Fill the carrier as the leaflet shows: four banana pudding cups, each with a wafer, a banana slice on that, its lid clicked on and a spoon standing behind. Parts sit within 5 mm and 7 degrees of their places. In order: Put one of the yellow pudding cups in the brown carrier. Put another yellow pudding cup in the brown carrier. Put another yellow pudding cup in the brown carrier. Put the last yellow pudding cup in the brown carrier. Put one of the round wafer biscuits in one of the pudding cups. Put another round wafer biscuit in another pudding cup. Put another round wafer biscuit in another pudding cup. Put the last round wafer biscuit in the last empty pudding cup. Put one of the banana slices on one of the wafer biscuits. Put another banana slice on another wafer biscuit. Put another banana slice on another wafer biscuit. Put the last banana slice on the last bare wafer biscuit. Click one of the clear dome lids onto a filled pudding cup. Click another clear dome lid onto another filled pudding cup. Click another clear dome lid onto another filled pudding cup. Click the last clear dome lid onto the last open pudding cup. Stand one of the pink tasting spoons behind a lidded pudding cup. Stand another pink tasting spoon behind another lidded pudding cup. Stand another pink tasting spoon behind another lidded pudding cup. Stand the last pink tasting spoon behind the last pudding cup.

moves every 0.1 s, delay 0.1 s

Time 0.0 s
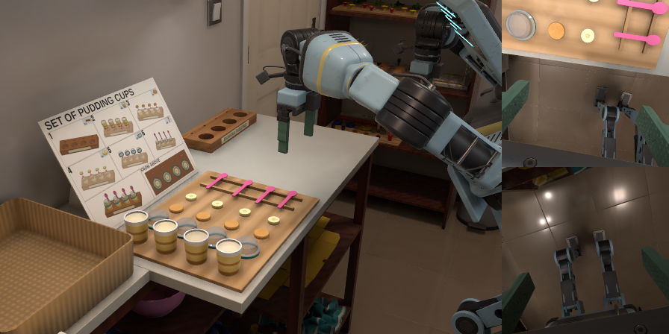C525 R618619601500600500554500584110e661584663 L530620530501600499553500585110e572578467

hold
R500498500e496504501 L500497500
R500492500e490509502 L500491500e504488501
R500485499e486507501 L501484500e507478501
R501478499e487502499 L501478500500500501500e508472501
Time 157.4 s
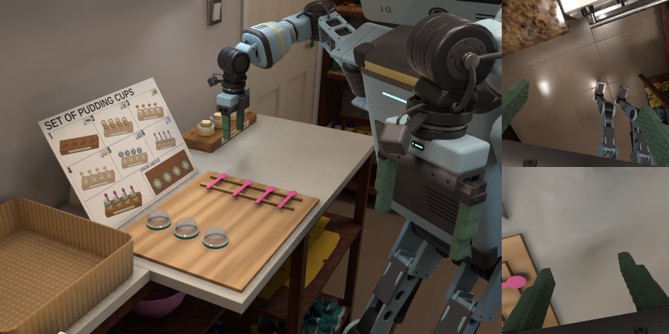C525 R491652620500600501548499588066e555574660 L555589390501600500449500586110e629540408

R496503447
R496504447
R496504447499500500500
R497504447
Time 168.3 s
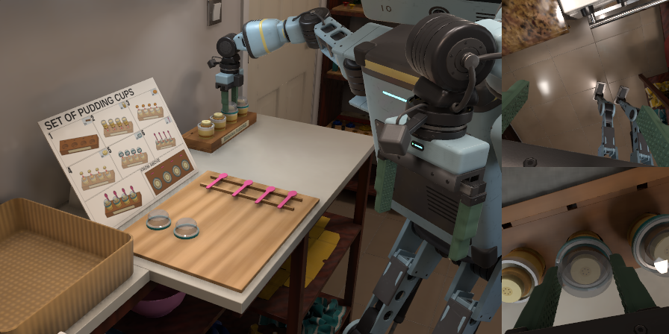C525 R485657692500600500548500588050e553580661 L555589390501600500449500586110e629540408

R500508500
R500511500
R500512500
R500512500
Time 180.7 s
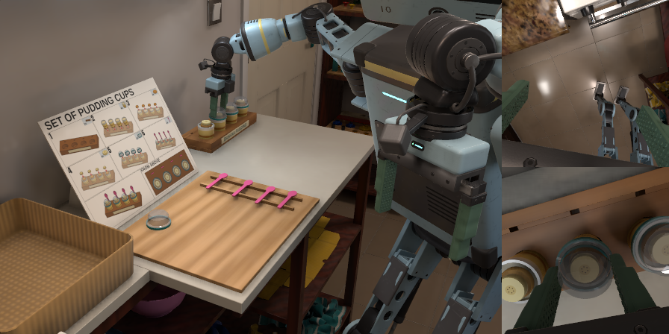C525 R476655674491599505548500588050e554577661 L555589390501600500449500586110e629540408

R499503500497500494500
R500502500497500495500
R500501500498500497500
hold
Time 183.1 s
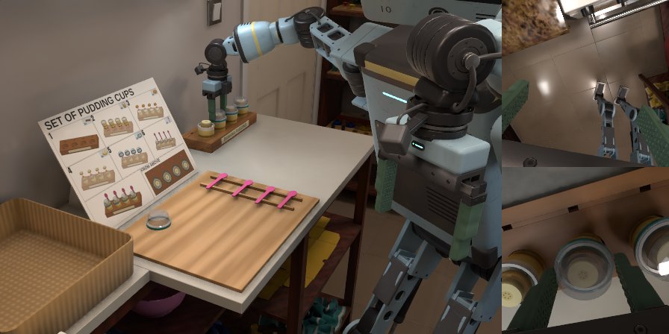C525 R476658674500600499548501588058e548580659 L555589390501600500449500586110e629540408

R500491500e504501501
R500481497501500500508
R500472493
R499476481
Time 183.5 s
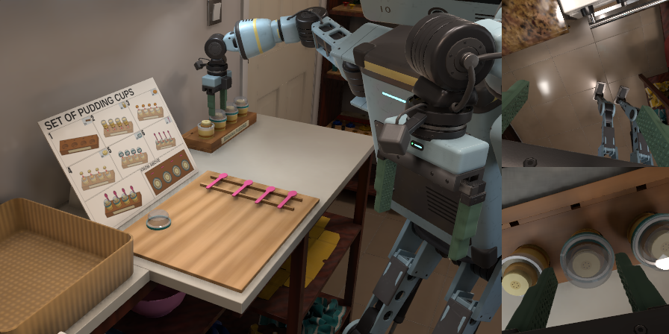C525 R476652673500600500548500588065e550579660 L555589390501600500449500586110e629540408

R498489465
R496500452
R496504447
R496505445
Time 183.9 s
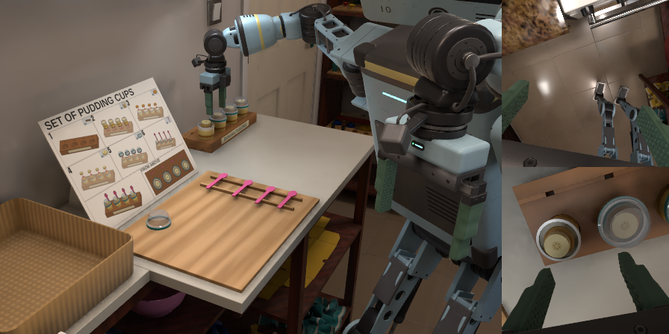C525 R476647657500600501548499588066e551577660 L555589390501600500449500586110e629540408

R495505445
R494505446
R494505446e482513496
R493505445499500501500e479515494
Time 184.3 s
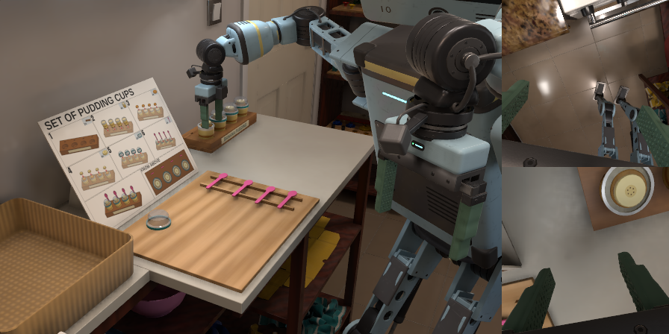C525 R474649633500600501548499588066e546578658 L555589390501600500449500586110e629540408

R492505445e476517492
R491506446
R490505446
R490506446
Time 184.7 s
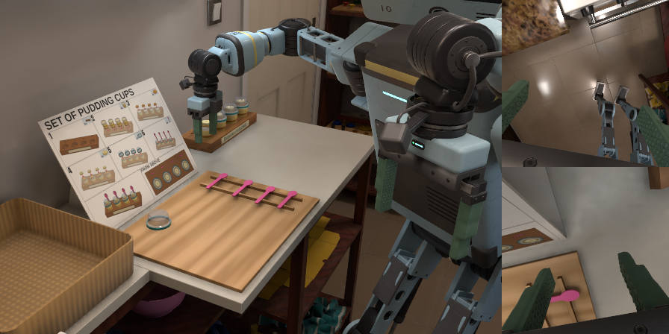C525 R471651609500600500548500588066e536586655 L555589390501600500449500586110e629540408

R489505446
R488505447
R488505447
R487505446
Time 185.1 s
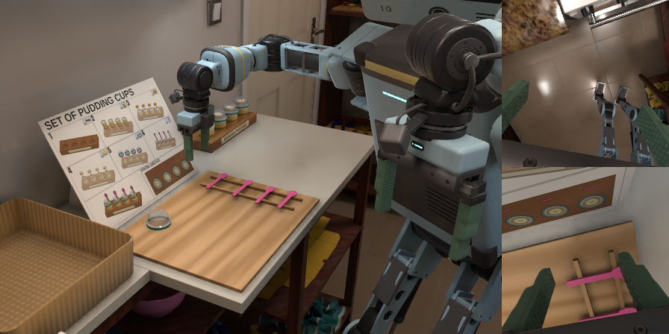C525 R467653585500600500548500588066e521596644 L555589390501600500449500586110e629540408

R486505447
R486505447
R485505447
R484506448e475511455
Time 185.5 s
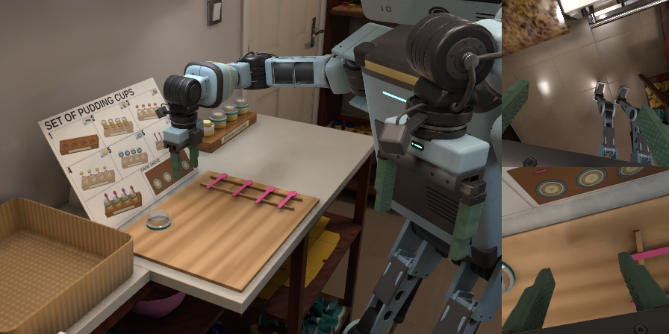C525 R462655562500600500548500588066e507605627 L555589390501600500449500586110e629540408

R483506448
R483505450
R485504452
R487504461
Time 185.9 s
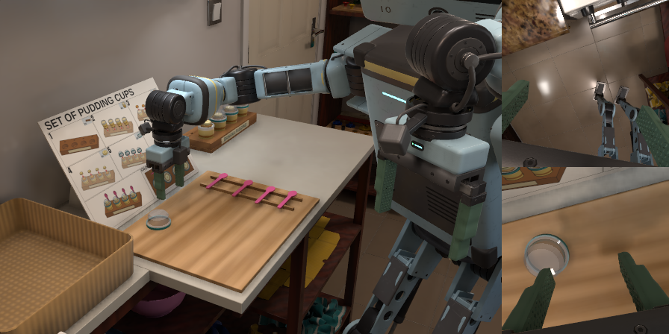C525 R455657539500600500548499588066e498610606 L555589390501600500449500586110e629540408

R491503474
R495501486
R498500495
hold
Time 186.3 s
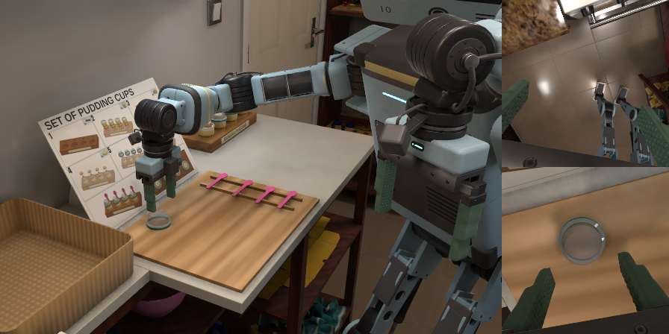C525 R452658528500600500547499588066e495611593 L555589390501600500449500586110e629540408

hold
hold
R497505502
R494511504
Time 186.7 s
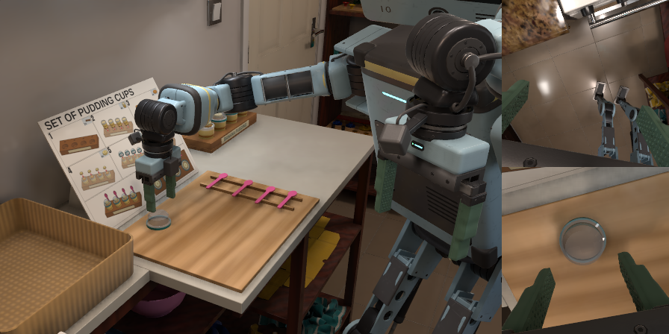C525 R452658529500600500547500588066e495611593 L555589390501600500449500586110e629540408

R494520504
R496525502
R498523501
R499516500
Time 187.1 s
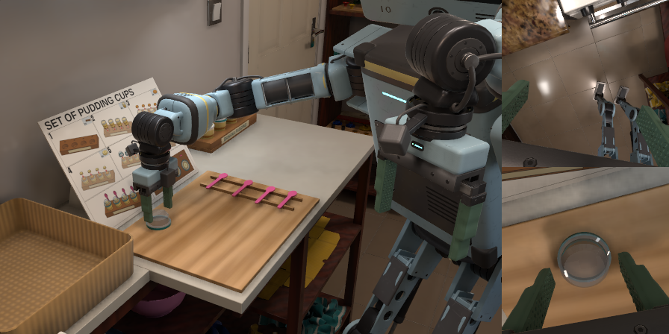C525 R449668530500600500548500588066e496615592 L555589390501600500449500586110e629540408

R501509500
R501503500
hold
R500500500500500500481
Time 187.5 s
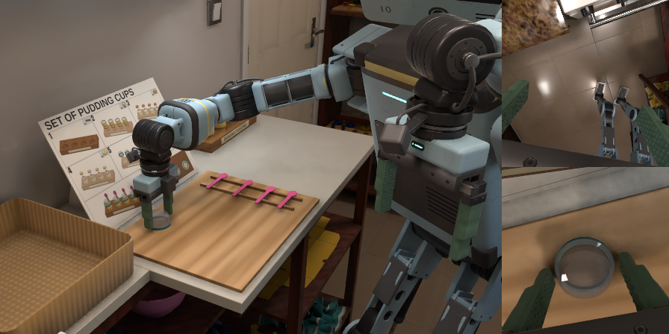C525 R450671530500600500547500588066e496616592 L555589390501600500449500586110e629540408

hold
hold
R500500500500500500495
hold
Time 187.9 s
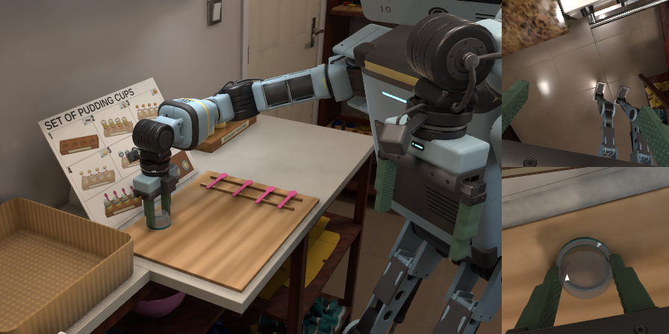C525 R450671530500600500547500588048e496616592 L555589390501600500449500586110e629540408

hold
hold
R500500500500500500490
hold
hold
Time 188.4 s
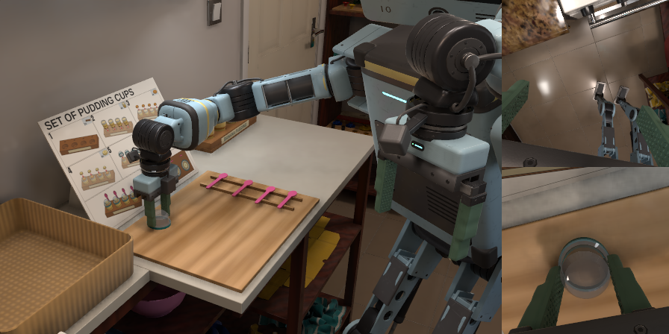C525 R450671530500600500547500588044e496616592 L555589390501600500449500586110e629540408

R500500500500500500503
hold
hold
R500496500
R500491500500500500519
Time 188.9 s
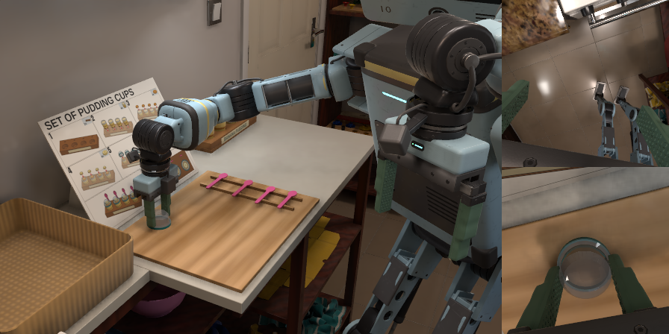C525 R450671530500600500547500588047e496616592 L555589390501600500449500586110e629540408

R500482499
R502473498
R503474497
R505483496
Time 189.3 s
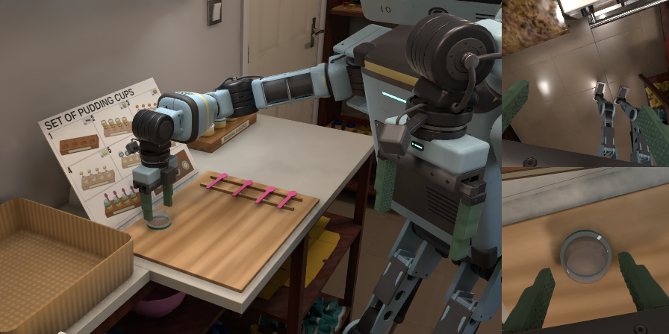C525 R450663530500600500547500588066e496613592 L555589390501600500449500586110e629540408

R504492497500501500500
R502497498
hold
hold
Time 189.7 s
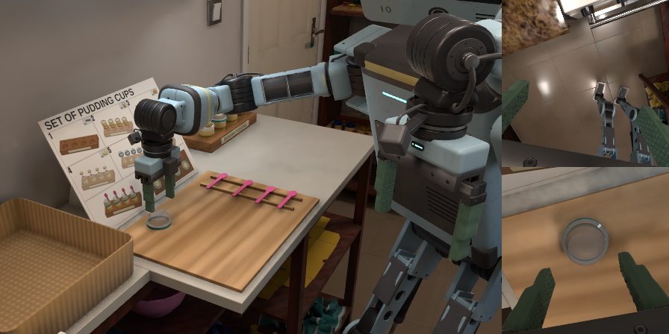C525 R452658528500600500548500588066e495612592 L555589390501600500449500586110e629540408

R498505502
R496512504
R496520505
R497525504
R498523502
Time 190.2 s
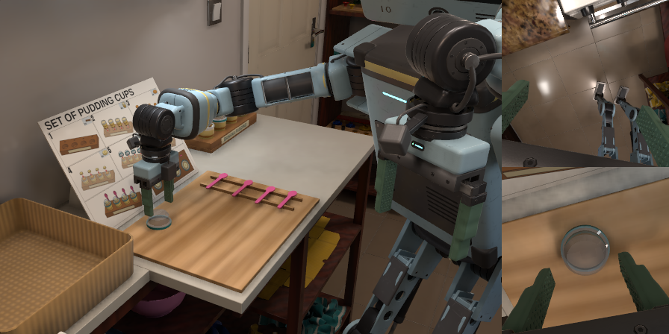C525 R450663530500600500548500588066e496614593 L555589390501600500449500586110e629540408

R500517500
R500508499
hold
hold
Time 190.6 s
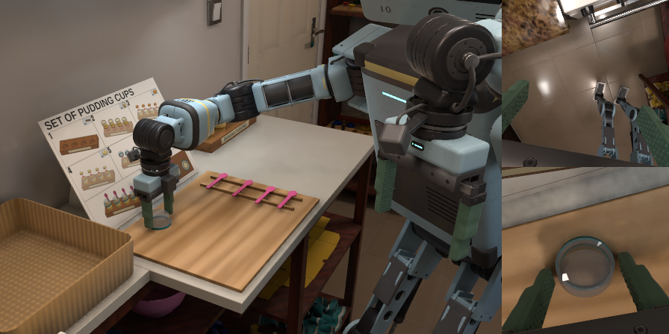C525 R450670530500600500548500588066e497617592 L555589390501600500449500586110e629540408

R500500500500500500481
hold
hold
hold
R500500500500500500495
